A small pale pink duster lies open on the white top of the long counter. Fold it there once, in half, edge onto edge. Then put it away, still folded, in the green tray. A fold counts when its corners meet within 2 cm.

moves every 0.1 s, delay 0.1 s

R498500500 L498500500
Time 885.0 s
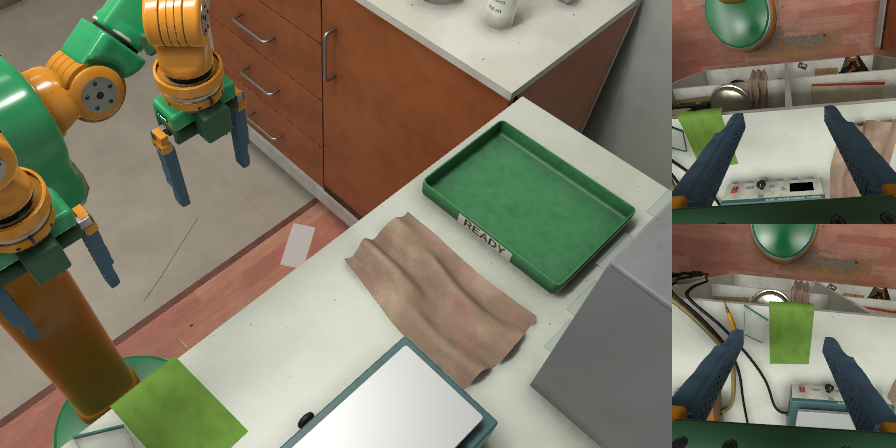C553 R436648334500600501572500570080e394597305 L467654380500600500572500570080e460600430

R498503500 L498503500
R498510500e501510500 L499510500e501510500
R499517500e500518501 L499517500e500518500
R499521500e500522501 L498520500e500522500
R498519500e500521501 L498519500e500520500
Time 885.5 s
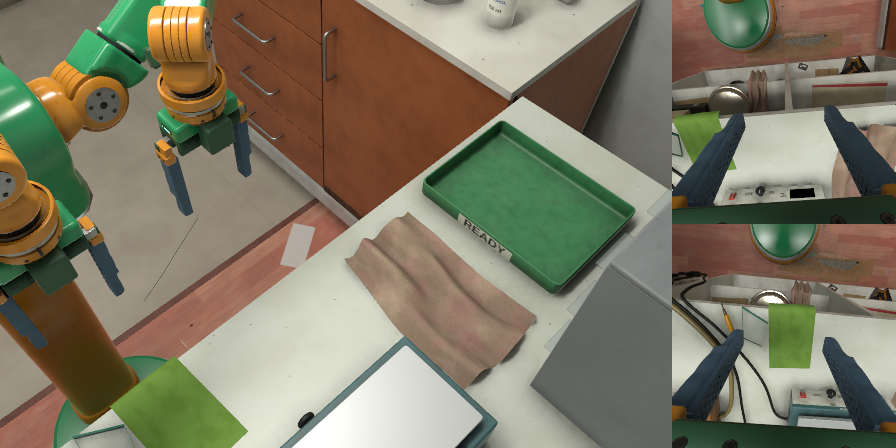C553 R436655334499600501572500569080e394603305 L467660380500600500572500570080e461607430

R498514500e500516501 L498514500e499515500
Le500507500
hold
hold
hold
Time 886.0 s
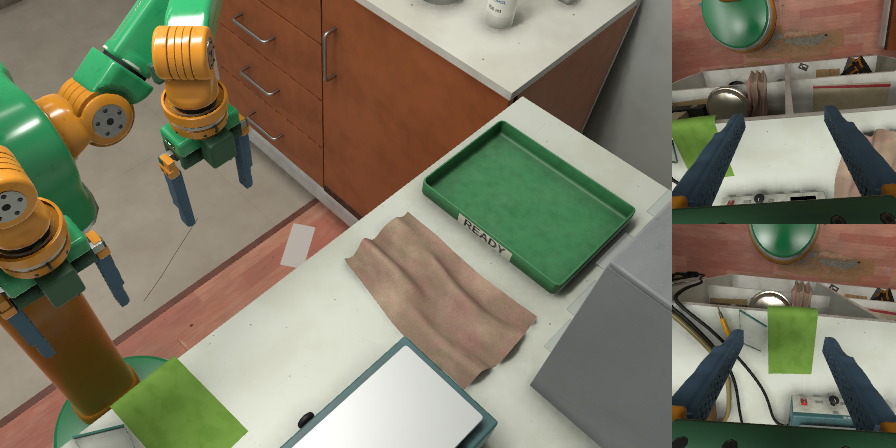C553 R436659334499600500572500569080e394607305 L466664380500600500572500570080e460611430

R499501500500500500460 L500501500500499500460
R500501501502502500460 L503501499500493499460
R502501502503505499467 L506500499499485498460
R504501503505509499500 L511500498498474497500
R506501504507512499500 L515501498498466496500
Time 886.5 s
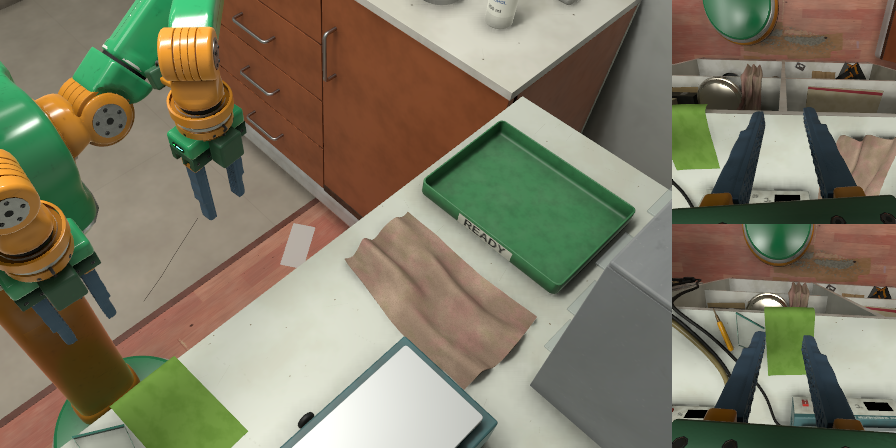C553 R437659335500600505577497564037e394608304 L470664379502600499554500584036e460610430

R508501504508514499500 L518501498498460495500
R508501504509514498500 L519501497498458494500e490485492
R509502505509514498500 L521501497498457494500e490483489
R509502504509514498500 L520501498497457494500e497489489
R509502504509515498500 L520501498496457494500e502495492
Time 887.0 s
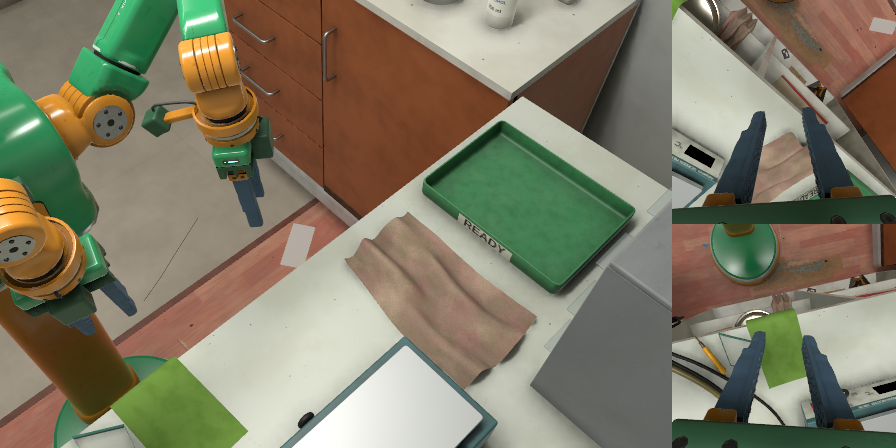C553 R443660337505598521591487540037e394611302 L482665378512599501478501598036e456603426

R509503505509515499500 L521501498494457494500e505500494
R509503505509515499500 L521502497492457494500e504499495
R509503504509514498500 L520503497491458493500e505500496
R509504504509514498500 L520503498492457493500e506502495
R509504504509514498500 L520503497492458493500e507502493
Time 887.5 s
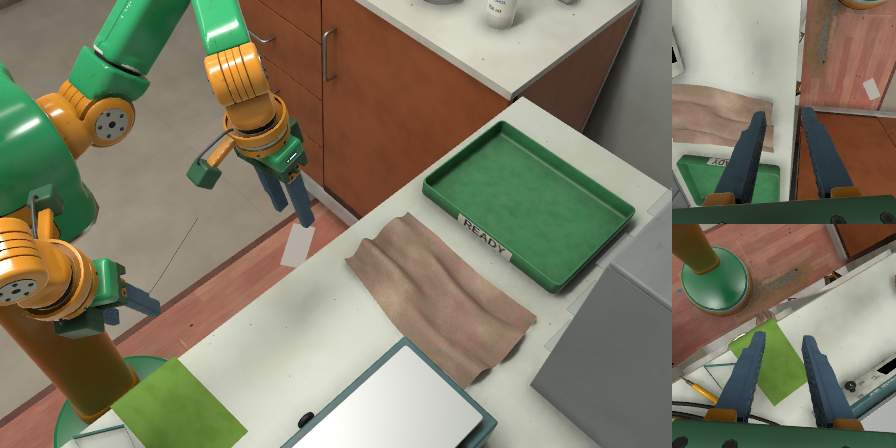C553 R449662340515593534598481510037e393614298 L494667377522598502415518550036e459603423

R509504504509515498500 L520503497491458493500e507500491
R509505504509515498500 L520503498491458493500e507500491
R510506504509515499500 L520504498489458492500e507502493
R510506503509514499500 L521505497486459492500e508505496
R509506504509514498500 L521505497485460492500e506503495
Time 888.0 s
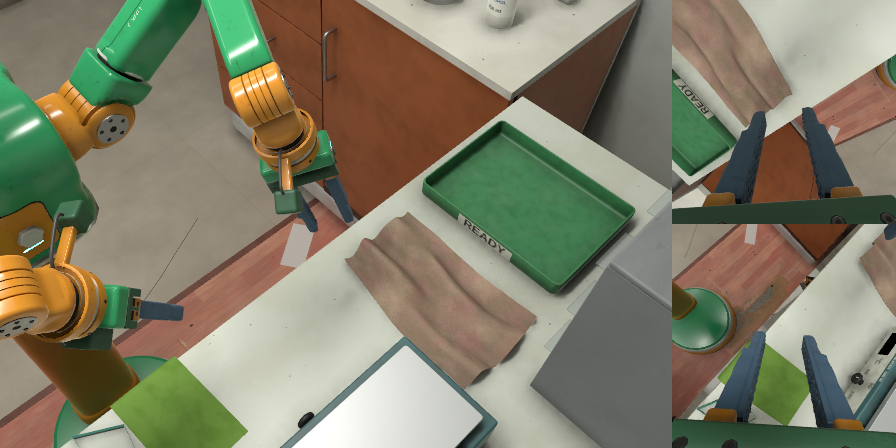C553 R455665342528586544596480479037e391617295 L506669376531595505410531470036e463604419

R509506504509514498500 L520505497486460492500e505500491
R509506503509514498500 L520505497486459492500e508503491
R509507502509515499500 L520505497485459492500e508503490
R510507503509515499500 L520506497484461492500e509506492
R510508503509515498500 L521507498483460491500e509507492
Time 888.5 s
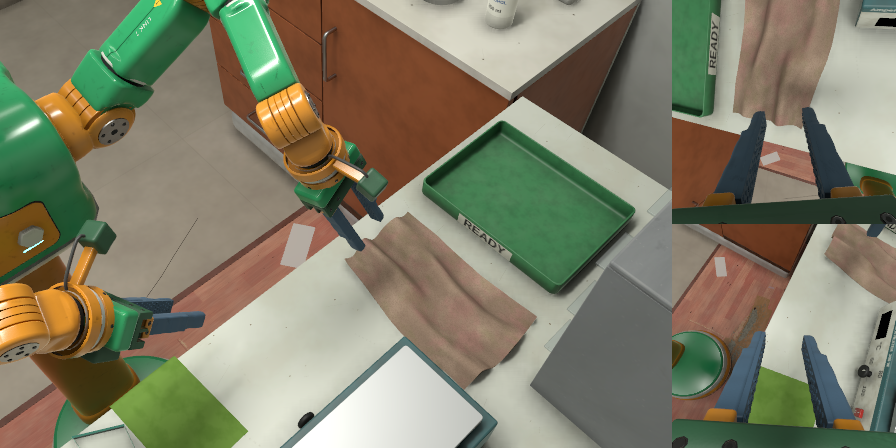C553 R461669343542577548585484450037e389619292 L518673375541591507463523410036e467606414

R509508503509514498500 L520507498482461491500e507505491
R509508503509514499500 L520506497481462491500
R510509502509514499500 L520507497480463491500
R509510502509514499500 L520507497480463491500e509509493
R508509503508514499500 L519507498481465492500e510511493
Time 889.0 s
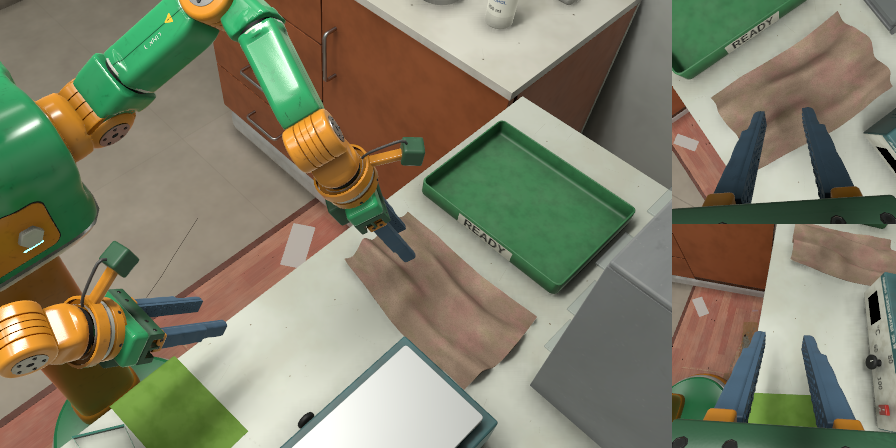C553 R468674345557568547568494427037e390618293 L530677374550586508534489407036e471609409

R507508503507512499500 L517507499483468492500
R505506502506509499500 L512504499487476494500
R503504501504506499500 L507502499491484496500
L502500499495492497500
R498500500500501500500
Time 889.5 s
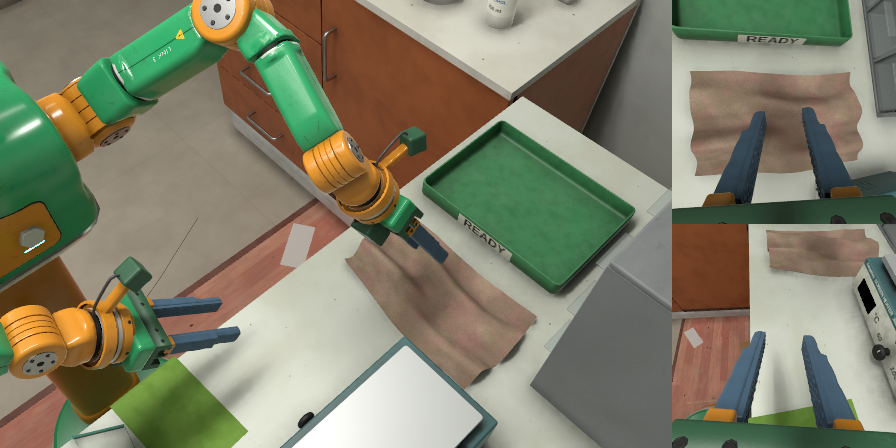C553 R471677345565563543556500417037e393612299 L537680373555583511565466432036e473611405

hold
hold
L499500500
hold
hold
R497500501
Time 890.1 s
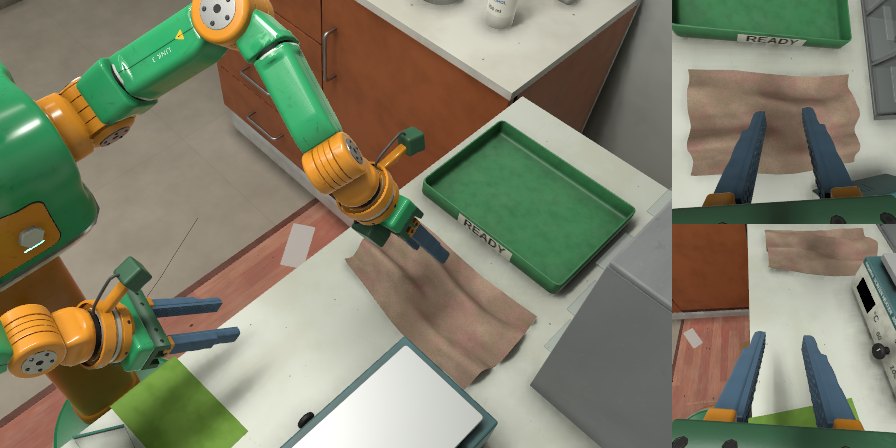C553 R471677345565563543555500417037e393612300 L537680373555583510565466432036e473611405

hold
hold
hold
L502507498502500502500e506508492
L506515496504499503500e511515484
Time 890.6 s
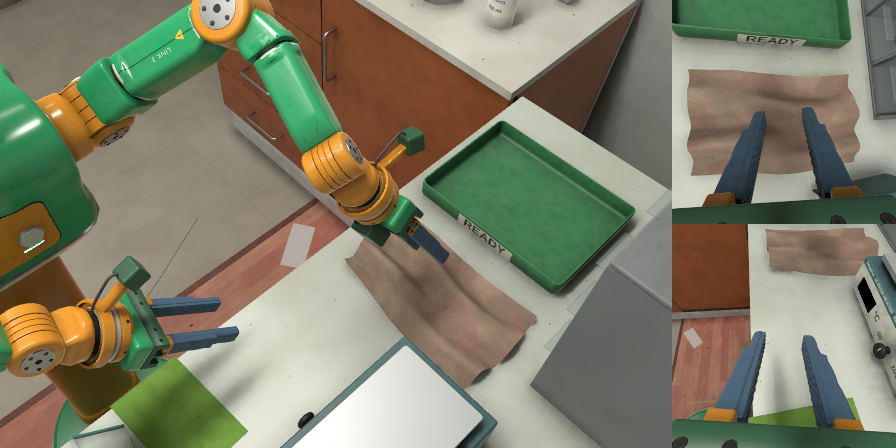C553 R471677345565563543556500417037e393612300 L537680373555583511565466432036e474612404

L509523494506499504500e512519477
L509527494506500504500
R498500500 L505525496
L500519498
L498510501
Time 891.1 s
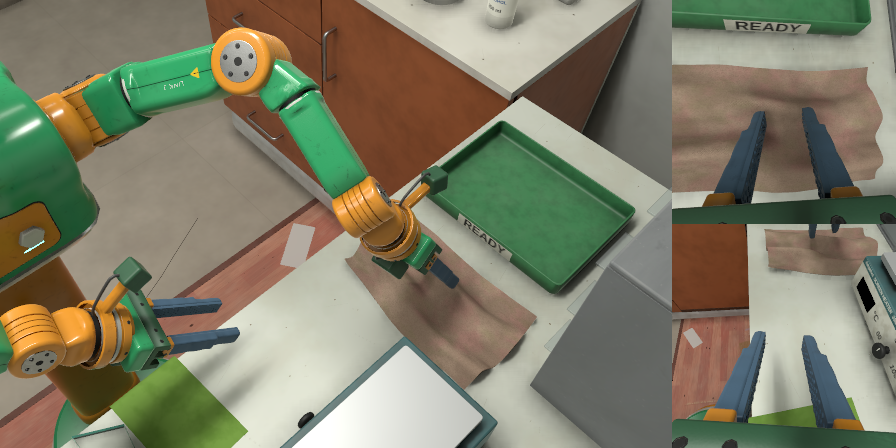C553 R471677345565563543555500417037e393611300 L541693371549585518567476430036e479620394

L497502501500500500500
hold
hold
hold
hold
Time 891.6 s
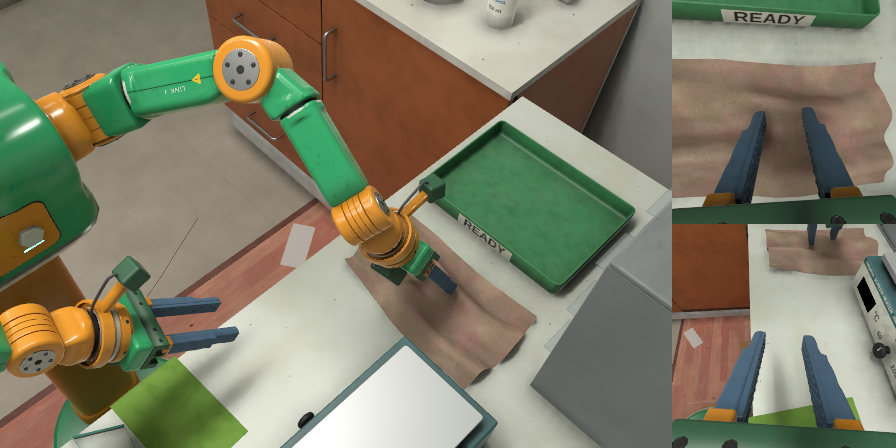C553 R471677345565563543555500417037e393612300 L541695371549585518567476430036e479621394

hold
L497499501
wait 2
L498499500
hold
L498500500
L498503500
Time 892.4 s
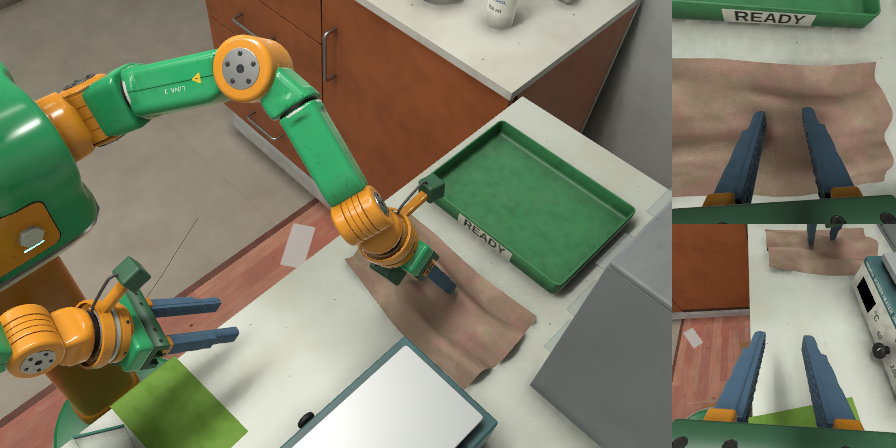C553 R471677345565563543555500417037e393612300 L541694371549585518567476430036e479621394

L499505500
L499505501
L498505500
L498505500
L498499500
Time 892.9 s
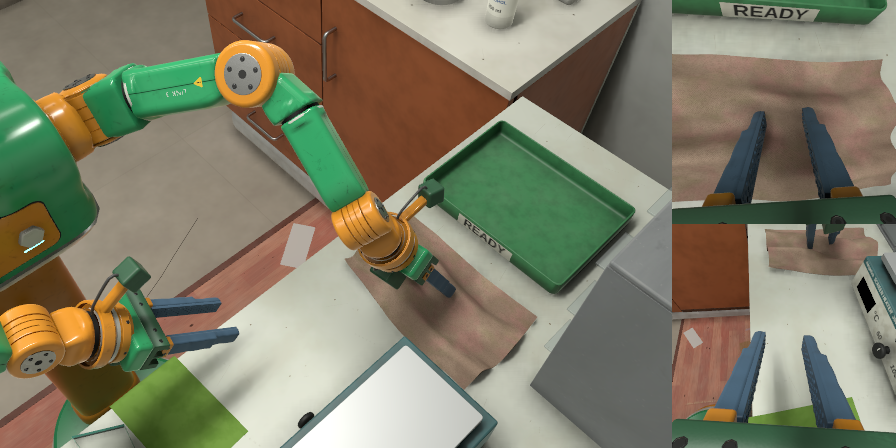C553 R471677345565563543555500417037e393611300 L541697371549585519567476430036e480622393

hold
hold
hold
hold
hold
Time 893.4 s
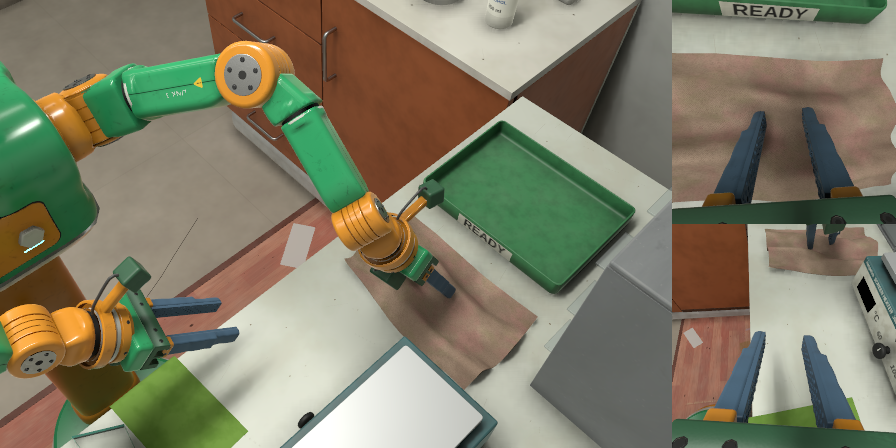C553 R471677345565563543555500417037e393612300 L541697371549585518567476430036e479622393

hold
L494501505501500501500
L488502511504500503500
L482503517506500505500
L479504520507500506500
L477505520507500507500
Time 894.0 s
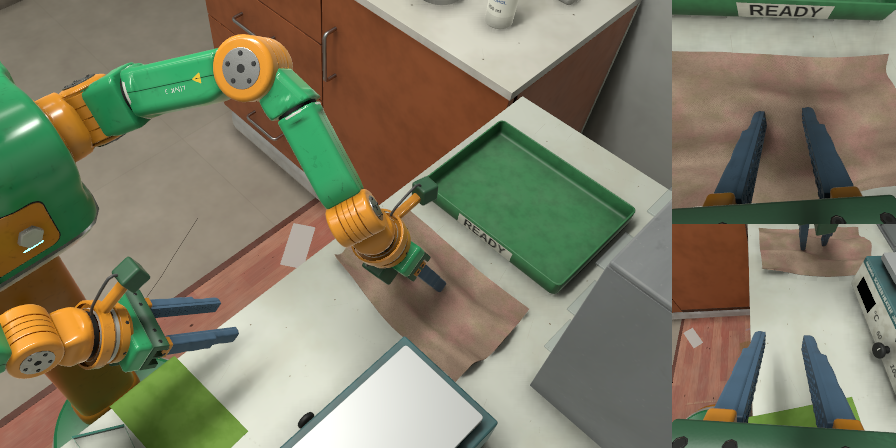C553 R470677345565563543555500417037e393612300 L536698376545586524568484428036e479620396

L476505519507500508500
L474505513506499507500
L474505506505499504500
L474506498503500503500
L476508491
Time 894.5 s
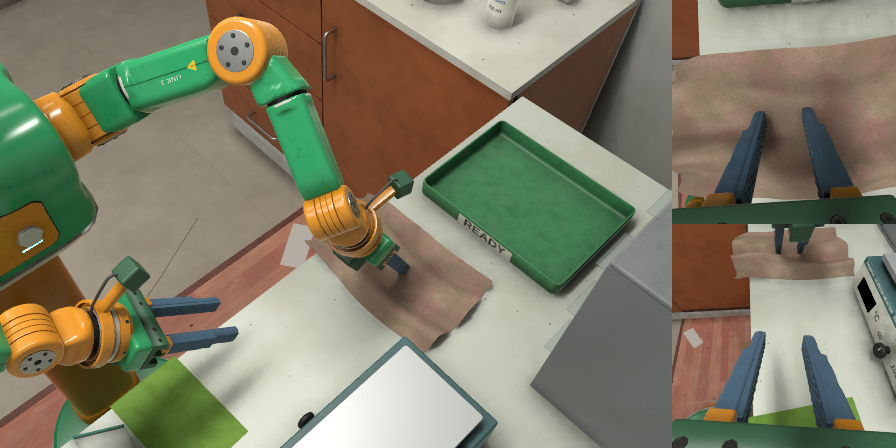C553 R470677345565563543556500417037e393612300 L523698381537587533569498427036e477616397

L478509488
L479511486499499501500
L479512486
L479514485
L481515486
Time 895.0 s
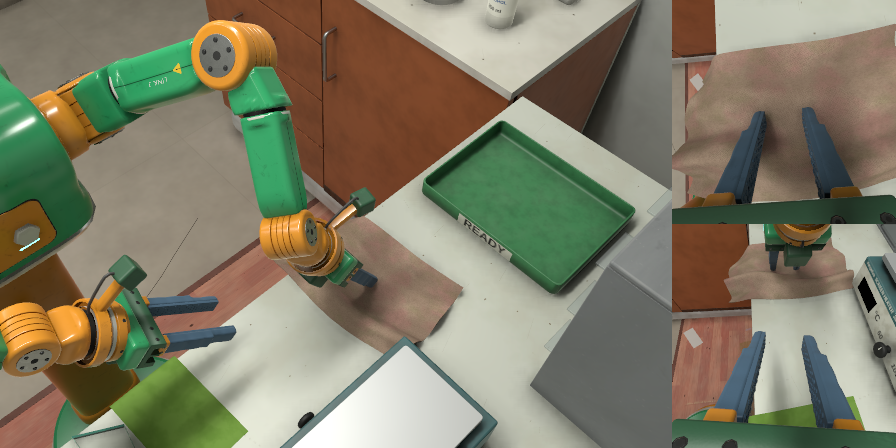C553 R470677346565563543555500417037e393612300 L511699375538586535569499427036e476614389

L483515486
L506502502500500500500
hold
hold
L499502501
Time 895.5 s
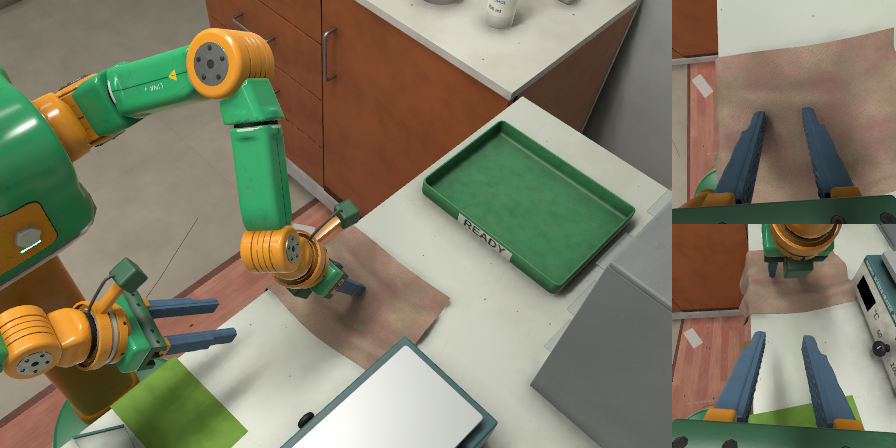C553 R471677345565563543555500417037e393612300 L510699372538585536568500427036e475614389

R498500501
L499501501
L499500501
hold
hold
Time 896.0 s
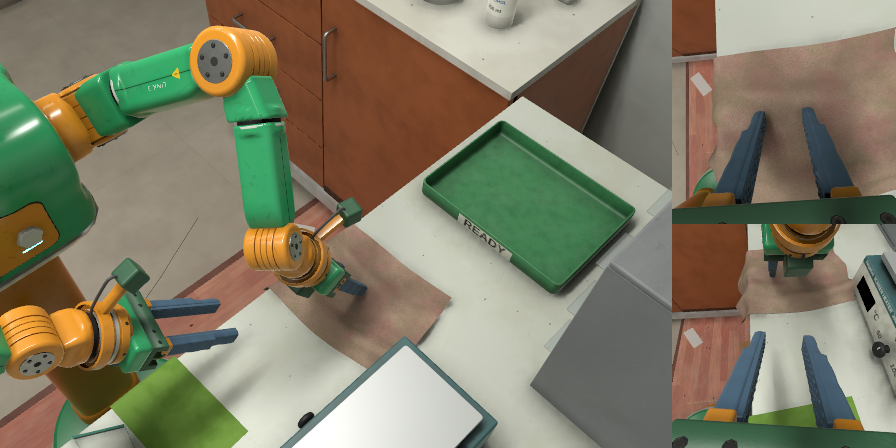C553 R471677345565563543555500417037e393612300 L510699372538586535569500427036e475614389

L499500500
L499500500
R500500501 L499499500
R506502505 L499491500e501500506
R514505510 L499481501e501498512
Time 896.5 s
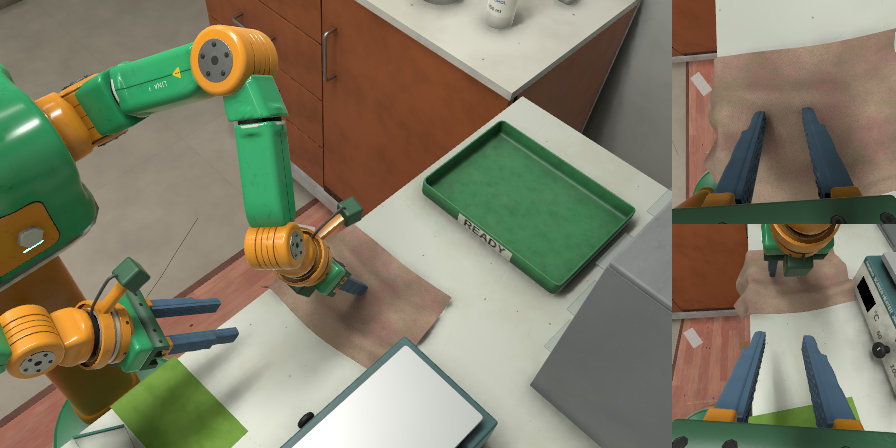C553 R471677346565563543555500417037e394612301 L510698373538586535569500427036e475614391

R520508513500499500500 L502478503498500502500e502499520
R524509516500498500500 L504479505495500505500e503503526
R524508515500497499500 L506486507493500509500e503506528
R521506513500496499500 L507492508490500511500
R519507511500495499500 L508496509489500512500
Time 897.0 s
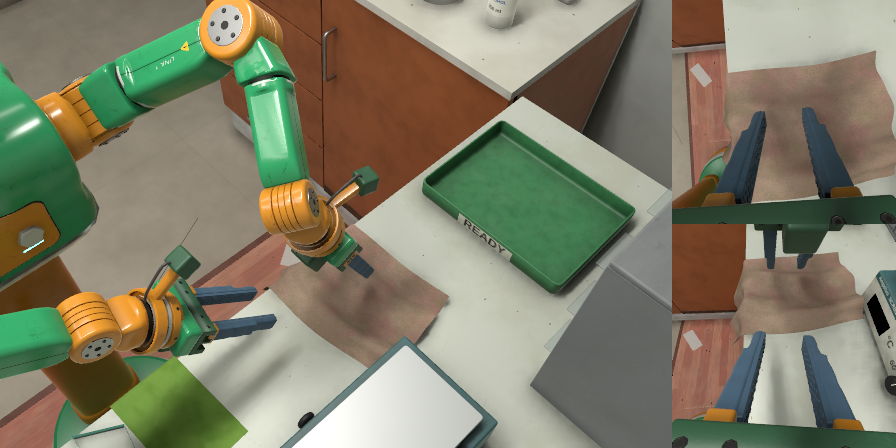C553 R483682354562563546559500419037e405626303 L513688375528592527569500427036e476615405

R519507512500495499500 L509497509488500513500
R519507512500495499500 L509496509489500512500
R519507512500495499500 L509496510489500511500
R515506510500496499500 L507497508491500509500
R510504508500497500500 L504498506494500507500
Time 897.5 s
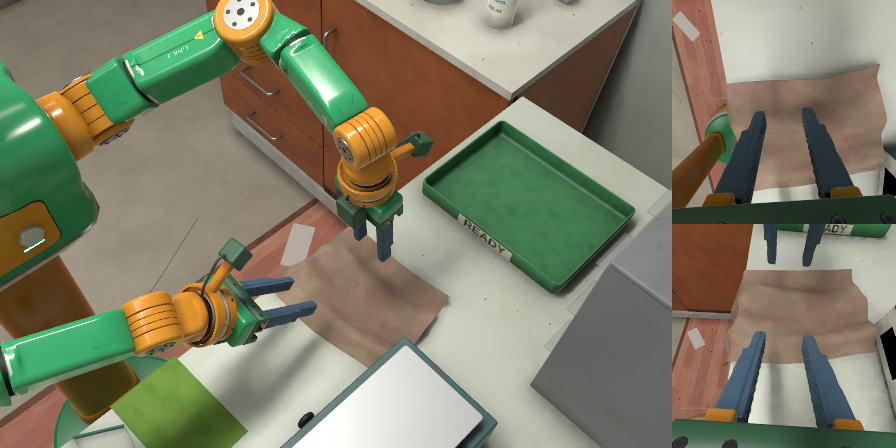C553 R495685360557563552567500426037e412641312 L518687381505600505569500428036e477621413

R504502504 L501498503497500503500
L499499501
R498500500
L498499500
L498499500500500500500
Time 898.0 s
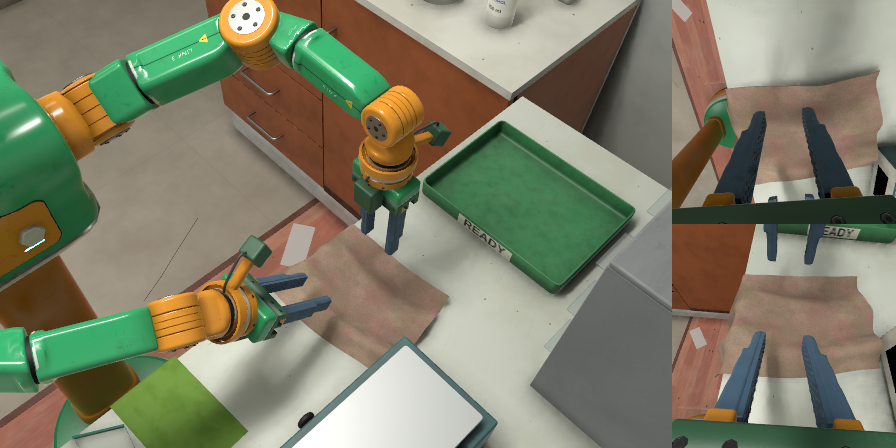C553 R497686362556563554569500427037e414642316 L520686382501600501569500428036e478622412

hold
L498501501
R498505498501503498500 L499507502
R499511496502506497500 L499514503
R499516497502507497500 L499520503
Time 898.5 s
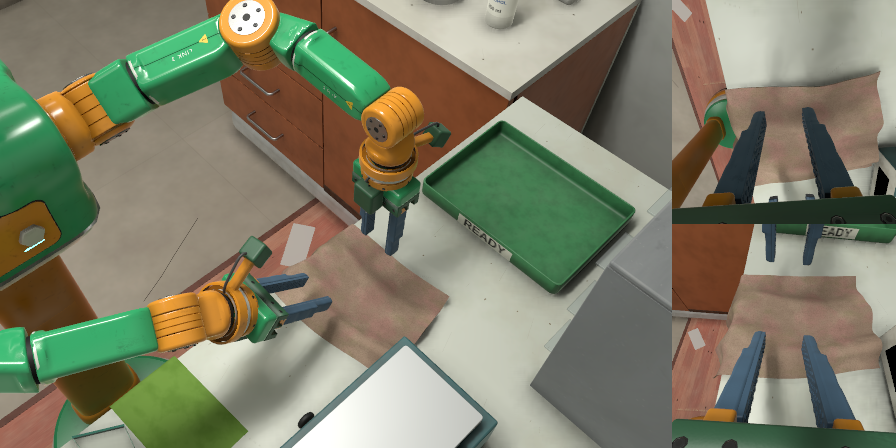C553 R497688362559562552566500425037e413643314 L520689383500600501569500428036e478623413

R499520498502505497500 L499523503500500499500
R498520498501503498500 L499522502
R498516499 L498516501
R498508500 L498508501
R497502500
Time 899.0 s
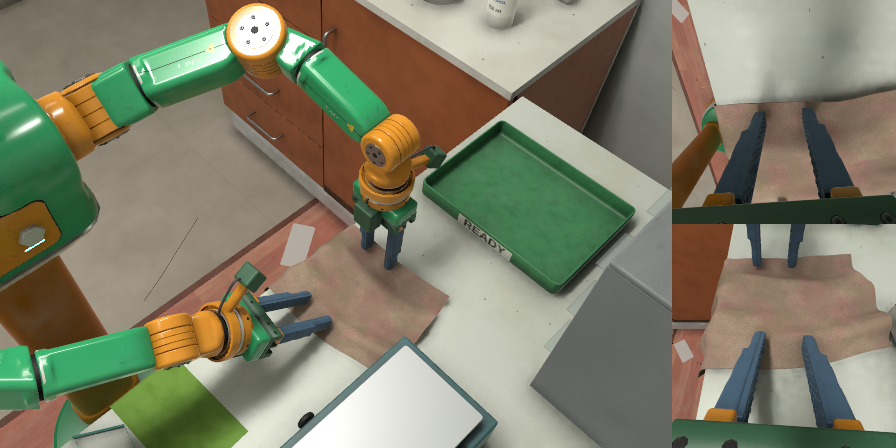C553 R498697360565558550561500421037e412649314 L520699384501600501569500427036e479626413

R497502500
hold
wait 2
L499500500
L499501500
R498503501 L498502500
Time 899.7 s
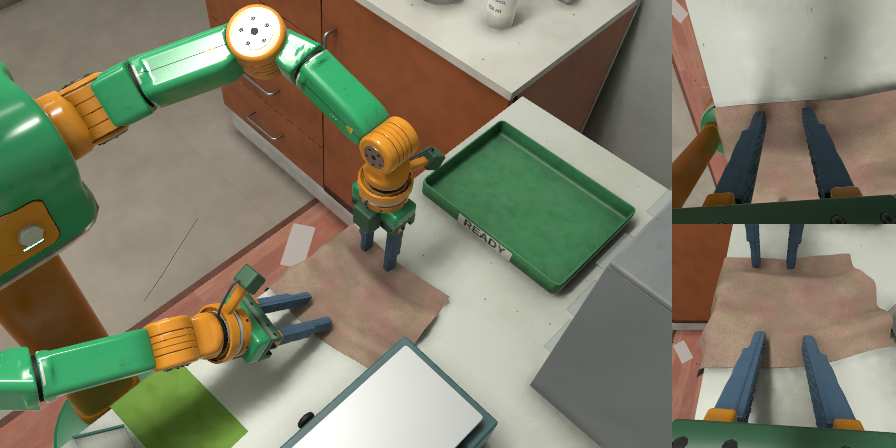C553 R498697360565558550561500421036e412649313 L520700384501600501569500428036e479627413

L498502500
L499502500
hold
R499503501
hold
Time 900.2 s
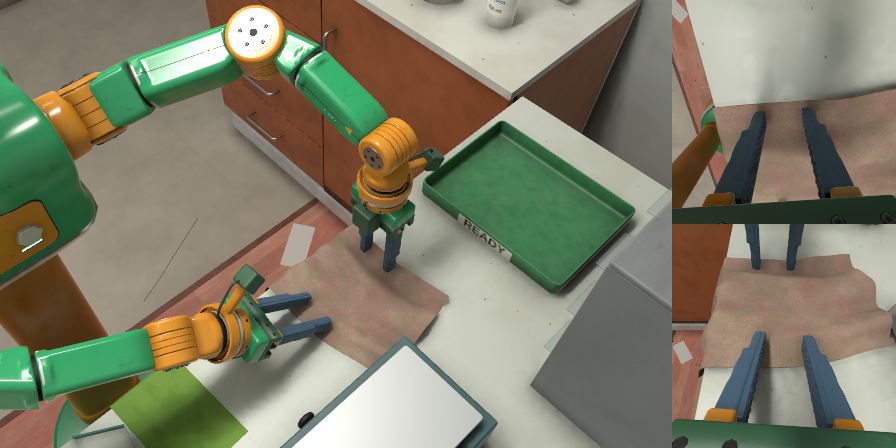C553 R498697360565558550561499421036e412649314 L520700384501600501569500427036e479627412

hold
hold
R499503501499500501494 L499503500500500500494
L499502500
R499503500499500501494 L500502500499500500494
hold
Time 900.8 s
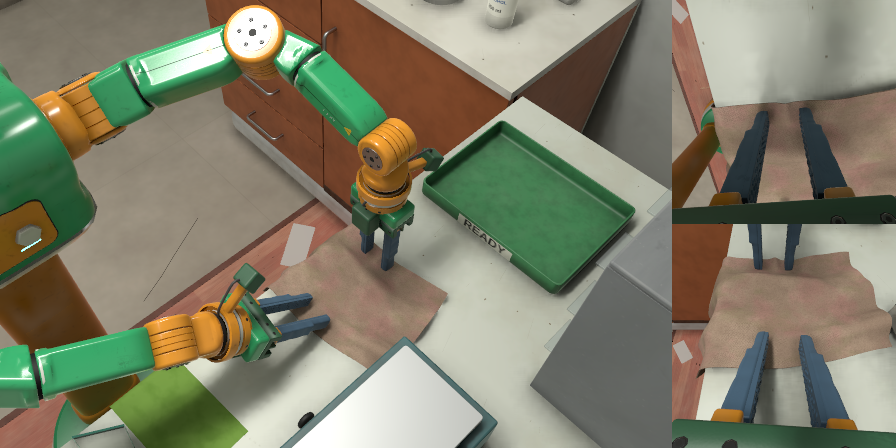C553 R498697361565558549561499421025e412649314 L520700384502600501569500427025e479627412

R500503500500499501494 L499502500500500500494
hold
R499503500499500501494 L500503500500500500494
hold
R499504501499500501495 L499502500500500500496
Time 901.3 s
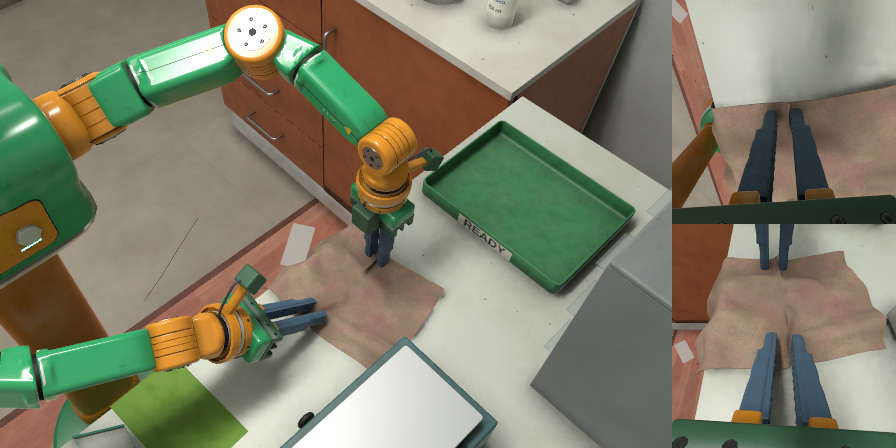C553 R498697360565558550561500421014e412649315 L520700384502600501569500428013e479627412

hold
R499503500499500501497 L500502500500500500497
hold
R500504500500500501497 L500503500500500501497
hold
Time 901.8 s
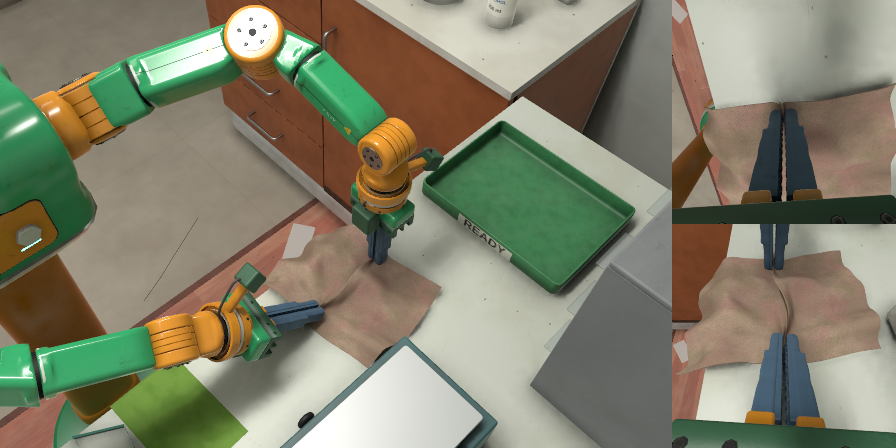C553 R498697361565558549561500421002e413650315 L520700384502600501569500428002e479627412

L500502500
R499503500499499501504 L499502500500500500504
hold
hold
hold
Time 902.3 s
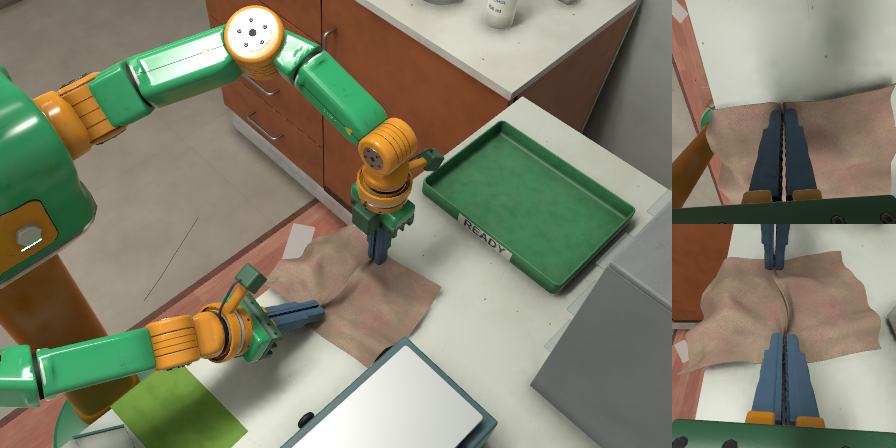C553 R498697361564558550561500421002e412650315 L520700384501600501569500428003e479627412

hold
R499494498498501499500 L500493499498500499500
R499484495496501498500 L500482497496500497500
R497473494494501497500 L499470496496500495500
R494466492494501496500 L498463495495500495500
R494463490493502495500 L499460493494500495500
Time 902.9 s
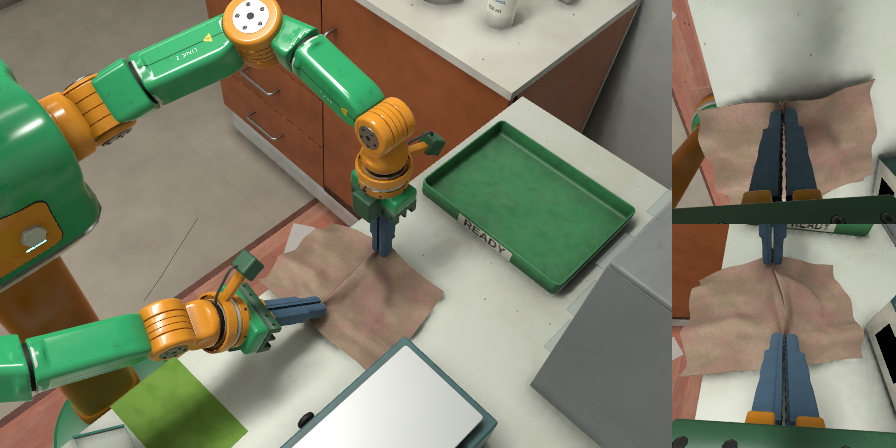C553 R498687358568559544560491420002e412636311 L521689382507600494569491428003e476624418

R498465487493502494500 L502462491494500494500
R505470481491502493500 L509468484492500492500
R512476475488502492500 L516474476490500490500
R517483470487502491500 L521481471489500489500
R519488468487502491500 L523486469489499488500
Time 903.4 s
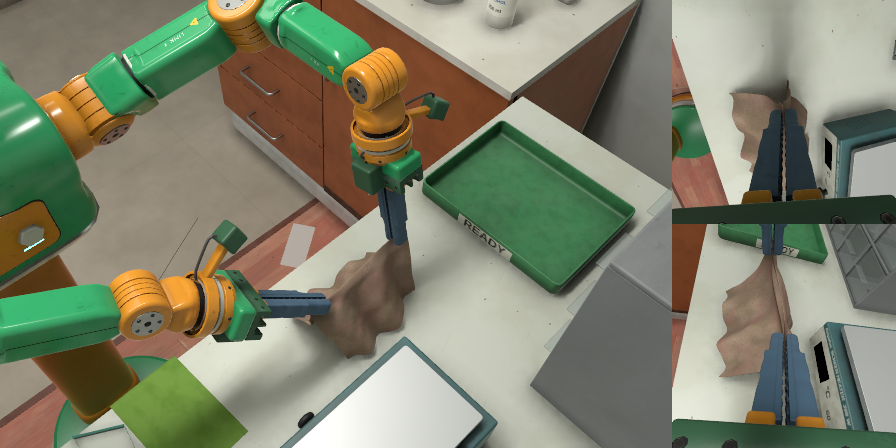C553 R503672347577556531554468422002e410625312 L527672371521595478566469431003e475619417

R516492472489502493500 L520490474490499490500
R511495479491502495500 L515493481492500492500
R505497488495502497500 L508496491
L502498499499499497500
R497500498
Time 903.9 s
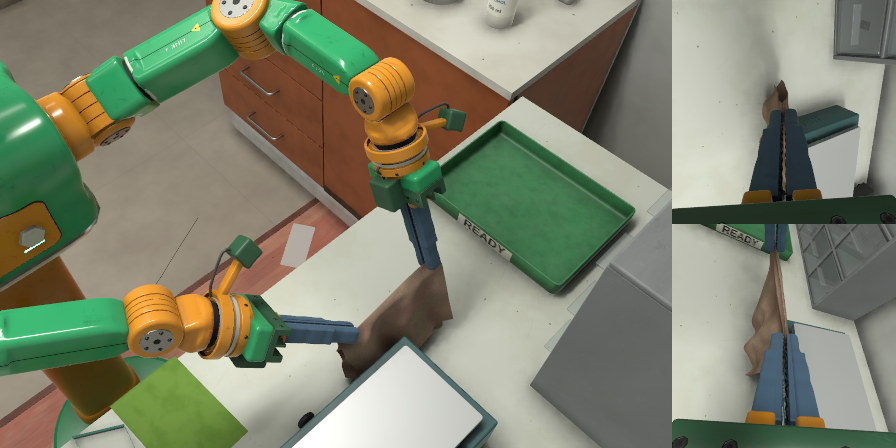C553 R509669338582553522549455426002e411627312 L534670362532589468562455435003e476619415

hold
hold
hold
hold
hold
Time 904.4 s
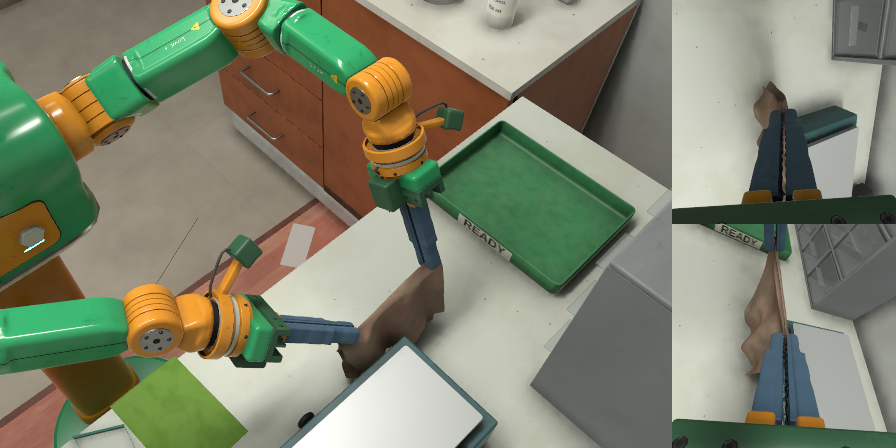C553 R509669338582553522549455426002e411627313 L534670362532589468562455436003e476619415

hold
hold
hold
hold
hold
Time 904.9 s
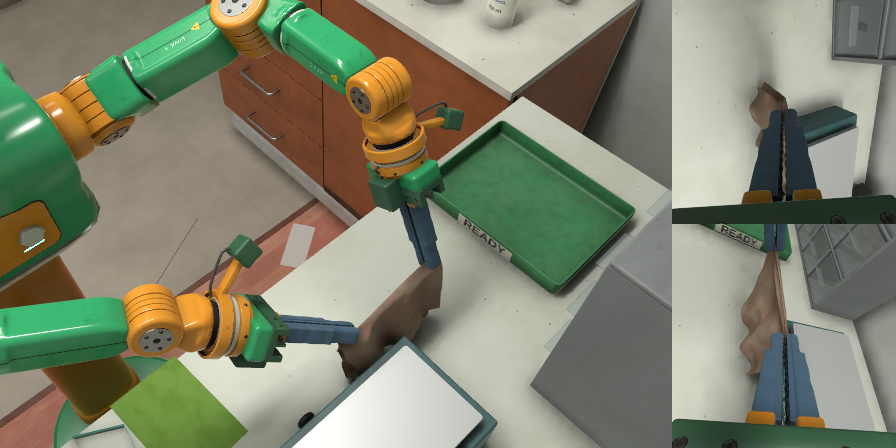C553 R509669338582553522549455426002e411627313 L534670362532589468561455436003e476619415

R491503504498500499500 L493503506499500498500e500509511
R485509509e498479511 L486507510
R481514512498498501500e497492500 L485507512499499497500
R483509511497498499500e496510484 L486507511499499498500
R487505507498500497500e496515482 L487507509499500499500
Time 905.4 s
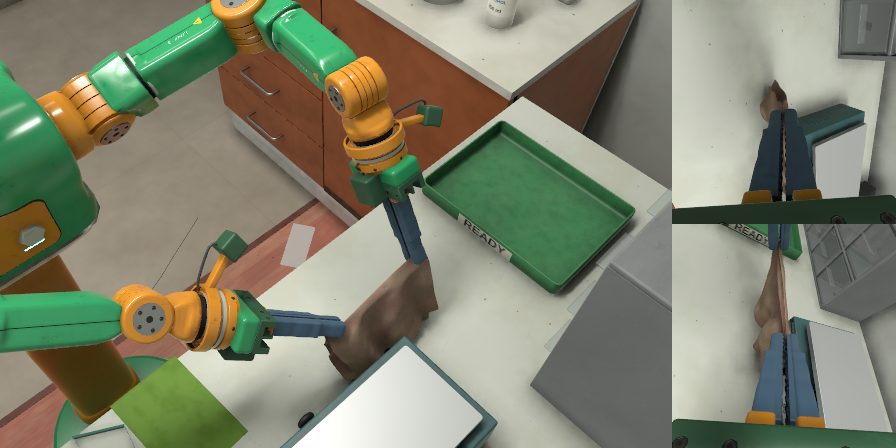C553 R504673343582552522550451429002e409624312 L529673366536587466560450437003e474626425

R487506508498499497500e497515486 L487508511499500498500
R484510514497497498500e498516489 L485510515498500497500
R482513518497497498500e499518491 L483512518498500497500
R481514518497498498500e500520493 L483514519498500497500
R482515517498498498500e501521496 L483516518499500498500
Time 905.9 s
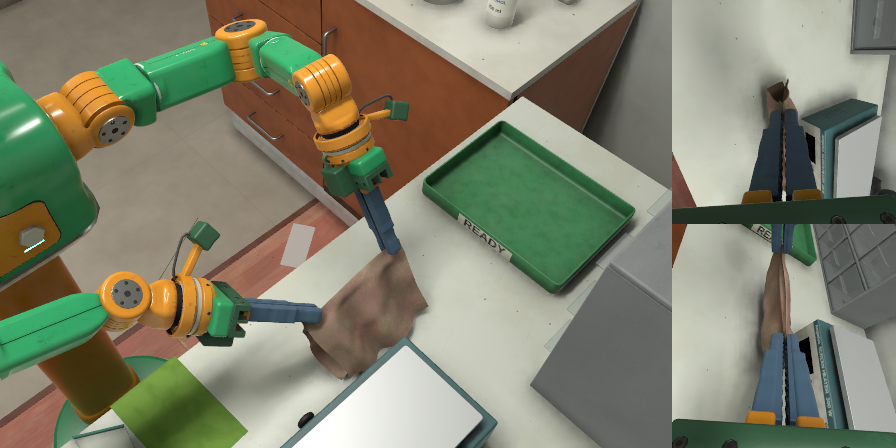C553 R496679350584550523550445433002e408633305 L521678374540583461557444440003e469652433

R483516515498498498500e502518500 L484517517499499498500
R483517515 L484518517
R483517516501500501500 L484519518
R484517515504501503500 L485521517
R485518514505500504500 L486522516
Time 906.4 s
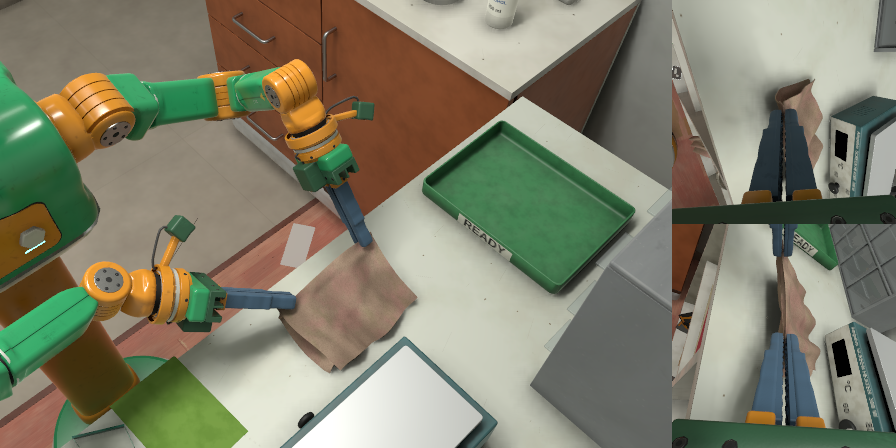C553 R488688359584549524551446433002e408643305 L513689382541582459556442441003e457670434

R486519512504500504500 L488521514503500502500e481509504
R488519510504500504500 L490519511504500503500
R491515507503500503500 L492515508504499502500
L496508505502499501500
R497502500 L498502502
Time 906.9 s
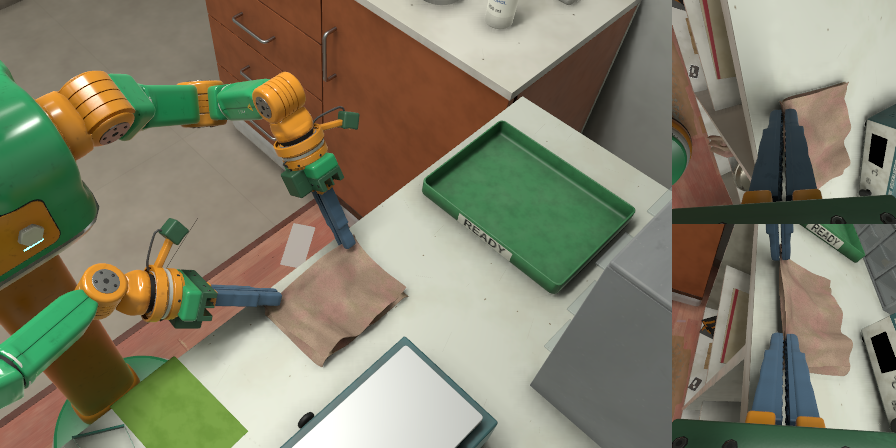C553 R483696364581552527554452430002e408649306 L508697387538584462558446439003e450674435

hold
hold
R498500499500501500528 L499499501501500500528
hold
hold
hold
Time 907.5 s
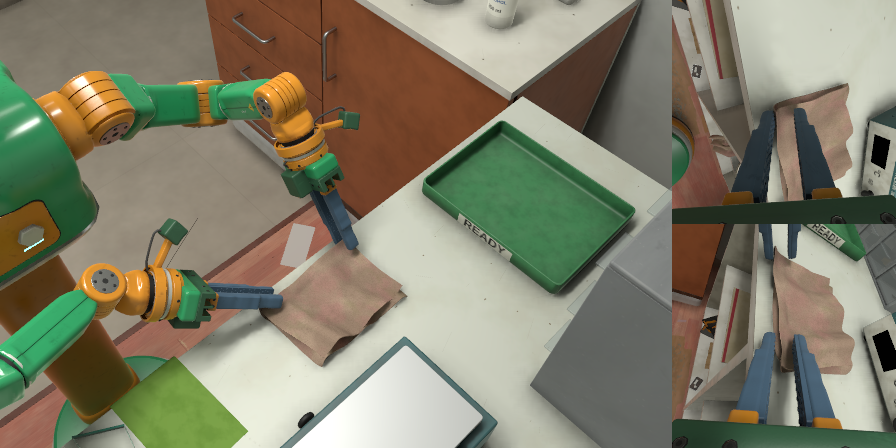C553 R483696363581552527553452430029e408649306 L508697387538585463559447439031e451673435

R497500500501500501500 L498498501501500501500
R495496500502500502500 L498495501503500503500
R494492498504500504500 L498490501506500505500
R492488495506500505500 L497485501509500508500
R489483492507500506500e493478488 L496483501512500510500e530459501
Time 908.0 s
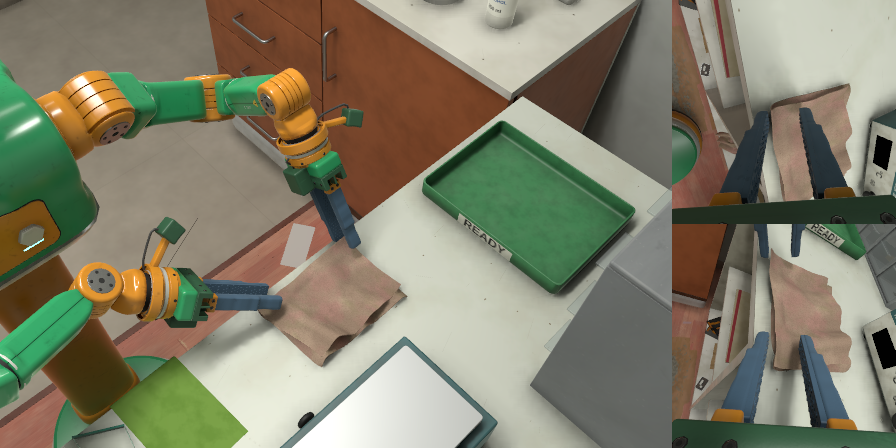C553 R482693363579554529555458428030e407646303 L508694388532589469562455435031e459666435

R484478489508499507500e489471485 L495482500513500509500e527453500
R478475484506499508500e483465482 L493484498512499506500e521459497
R471473479503498509500e476455484 L493488496510498500500
R468473477502496510500 L493491494508498496500
R468475477501496510500 L493493493507498496500
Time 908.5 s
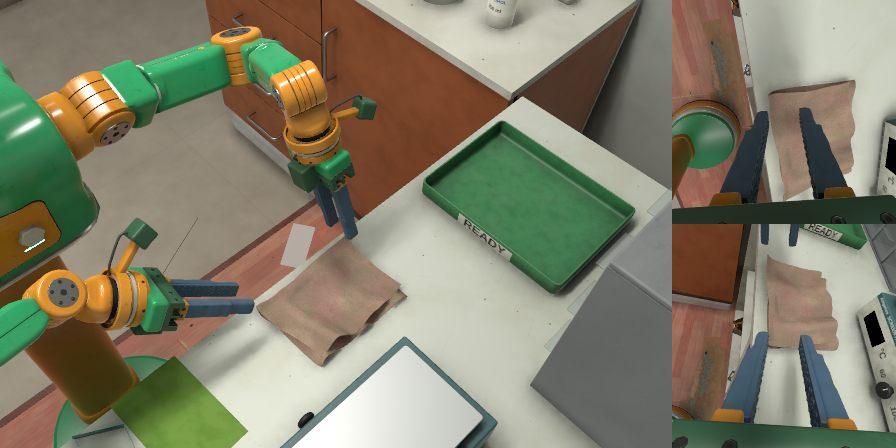C553 R470680354569562537562474426030e395624294 L506686386524597491567476429031e469646433

R470476476500498508500e466459498 L492496493507498496500
R470478473499499508500e464482490 L492499493509498494500
R466481472498499510500 L491500491510497492500
R463485471497500511500 L489502490511497491500
R463488470496500511500 L487504491511497490500
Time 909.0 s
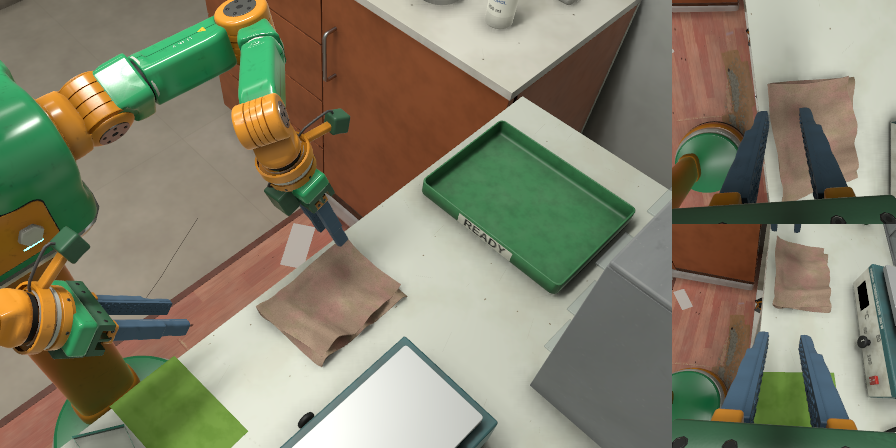C553 R453668339558573537567484427030e374614288 L502685382536593509568481429031e474628425

R464491471496500511500 L488504492511497490500
R467491474496501510500 L489504493510497491500
R475493481496501508500 L491503494508498494500
R482496487497500506500 L494502496505499496500
R491499494499500504500 L497501498
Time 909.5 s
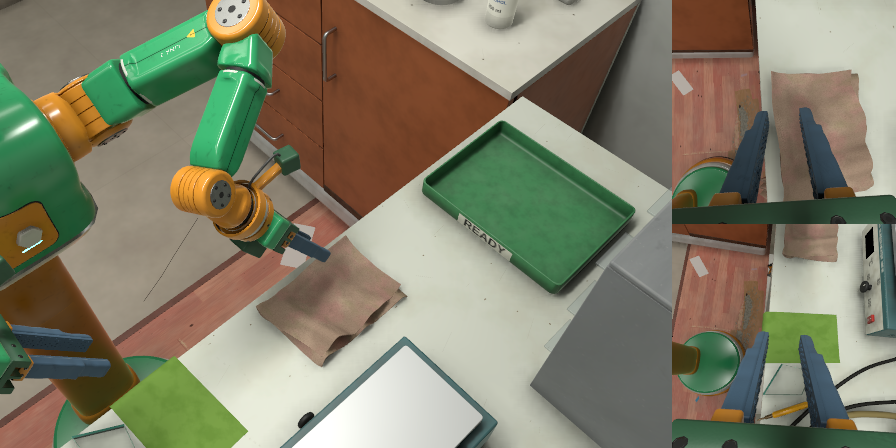C553 R437663325546583532568490427030e362615286 L497687377550582528568483429031e477616405

R497499499 L498500500500500500500
hold
hold
hold
hold
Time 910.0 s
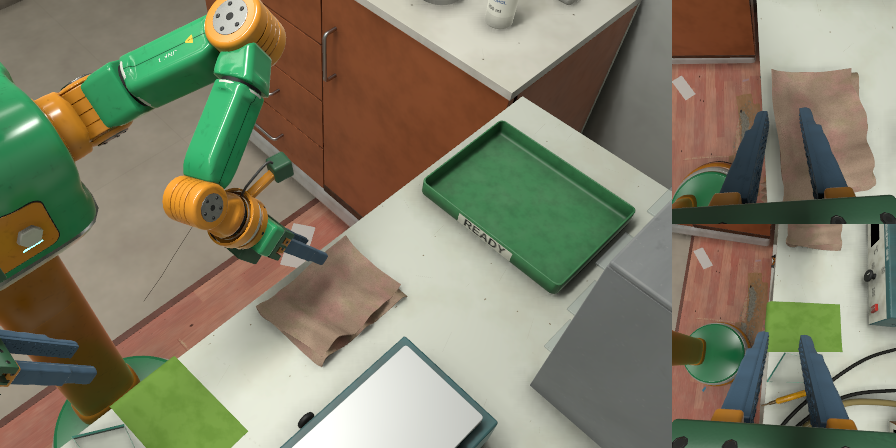C553 R436662324544584532568492427030e362615286 L496687376550581529568483429031e477616404

R499500499
hold
hold
L499501501500500500494
L500507504501500500500
L501514507502500500497
